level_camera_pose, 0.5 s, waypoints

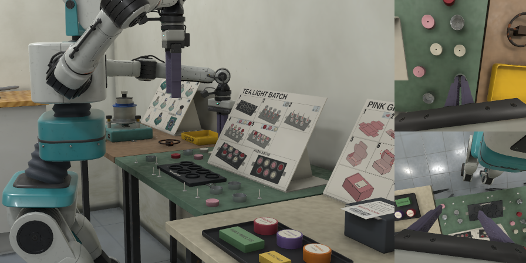R -67 147 1460, 0 100 0, -17 0 99, 111. L 99 409 2069, 0 100 1, -64 0 77, 6. Base. Camera 1242, 0 18 98, 100 1 0
R483537615500600500483500599111 L525602767500600501436500577006 B500500500

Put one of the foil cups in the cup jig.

R497564616500600500483500599038 L511598743500600501436500577009
